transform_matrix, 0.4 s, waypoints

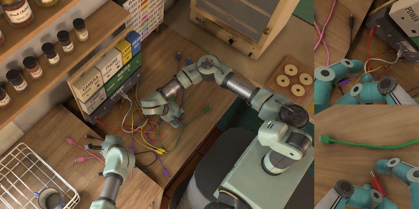R 415 -124 19, -39 -51 -76, 47 60 -64, 35, tips 0 28 103, 23 10 146, -20 13 144. L 536 218 198, 58 -27 -77, 70 -32 64, 21, tips 0 -29 102, 12 -7 146, -12 -7 147. Base. Camera 148 435 1333, 27 -36 -89, -77 -64 2
right matrix: -0.792 0.471 -0.389 0.415 0.611 0.602 -0.514 -0.124 -0.007 -0.645 -0.765 0.019; gripper: 0.035; thumb: 0.000 0.028 0.103; index: 0.023 0.010 0.146; middle: -0.020 0.013 0.144
left matrix: 0.416 0.698 0.583 0.536 0.910 -0.320 -0.266 0.218 0.001 0.640 -0.768 0.198; gripper: 0.021; thumb: 0.000 -0.029 0.102; index: 0.012 -0.007 0.146; middle: -0.012 -0.007 0.147
base: 0.000 0.000 0.000

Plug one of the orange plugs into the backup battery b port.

right matrix: -0.843 0.414 -0.343 0.418 0.537 0.647 -0.541 -0.127 -0.003 -0.641 -0.768 0.050; gripper: 0.027; thumb: 0.000 0.028 0.102; index: 0.016 0.009 0.147; middle: -0.014 0.012 0.147
left matrix: 0.378 0.723 0.578 0.557 0.926 -0.298 -0.232 0.193 0.004 0.623 -0.782 0.192; thumb: 0.000 -0.028 0.100; index: 0.011 -0.007 0.146
